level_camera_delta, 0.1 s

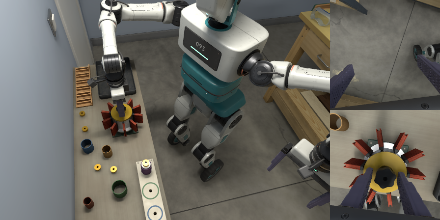R -160 824 614, 0 100 0, -25 0 97, 50. L 399 685 243, 0 100 0, -62 0 79, 128. Base. Camera 1812, 3 80 60, 100 -4 0

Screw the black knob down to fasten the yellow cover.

R500500500500441500500 L500500500 B500500500
